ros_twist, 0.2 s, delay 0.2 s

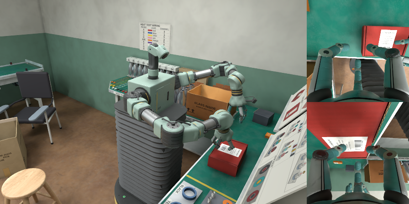R 509 15 112, -1 50 -87, -88 41 25, 54, tips 0 -41 147, 28 16 146, -28 16 147. L 527 180 196, 25 -5 -97, 52 -83 18, 48, tips 0 33 146, 28 -16 147, -28 -16 146. Base. Camera 756 -1010 801, -53 74 -41, 81 59 1

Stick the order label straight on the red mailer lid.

right_twist: {linear: {x: 0.026, y: -0.189, z: 0.093}, angular: {x: 0.00, y: 0.00, z: 0.00}}
right_gripper: {position: 0.051}
right_thumb: {thumb_x: 0.000, thumb_y: 0.000, thumb_z: 0.000}
right_index: {index_x: 0.000, index_y: 0.000, index_z: 0.000}
right_middle: {middle_x: 0.000, middle_y: 0.000, middle_z: 0.000}
left_twist: {linear: {x: 0.000, y: -0.002, z: 0.001}, angular: {x: 0.00, y: 0.00, z: 0.00}}
left_gripper: {position: 0.050}
left_thumb: {thumb_x: 0.000, thumb_y: 0.000, thumb_z: 0.000}
left_index: {index_x: 0.000, index_y: 0.000, index_z: 0.000}
left_middle: {middle_x: 0.000, middle_y: 0.000, middle_z: 0.000}
cmd_vel: {linear: {x: 0.000, y: 0.000}, angular: {z: 0.00}}
